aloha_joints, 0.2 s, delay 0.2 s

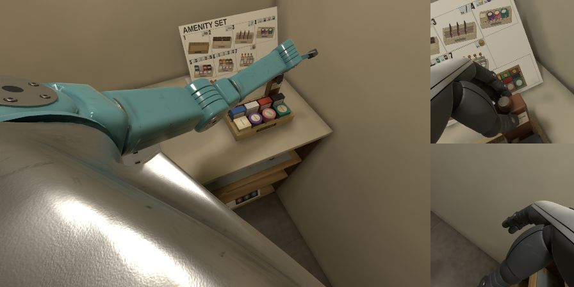R joints -44 -10 17 104 -3 -21 14, 138 -320 732, 0 0 -100, 88 -48 0, 96, tips 15 -12 123, 21 106 124, 4 106 125. L joints 54 4 -22 48 -13 -68 89, 693 250 989, 36 -19 -92, -45 -89 1, 22, tips 16 -28 124, 24 -64 125, 6 -64 126. Torso joints 428. Base. Head 40 58. Camera 86 44 1469, 40 34 -85, 65 -76 0
[0.943, 0.078, -0.384, 0.841, -0.229, -1.193, 1.559, 0.22, 0.016, -0.028, 0.124, 0.024, -0.064, 0.125, 0.006, -0.064, 0.126, -0.761, -0.179, 0.302, 1.814, -0.059, -0.359, 0.242, 1.00, 0.015, -0.012, 0.123, 0.021, 0.106, 0.124, 0.004, 0.106, 0.125, 0.428, 0.000, 0.000, 0.000, 0.702, 1.016]

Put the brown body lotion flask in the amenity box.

[0.938, 0.071, -0.389, 0.829, -0.239, -1.187, 1.569, 0.07, 0.017, -0.048, 0.118, 0.023, -0.056, 0.122, 0.006, -0.054, 0.122, -0.761, -0.179, 0.302, 1.813, -0.059, -0.359, 0.242, 1.00, 0.015, -0.012, 0.123, 0.021, 0.106, 0.124, 0.004, 0.106, 0.125, 0.428, 0.000, 0.000, 0.000, 0.699, 1.015]
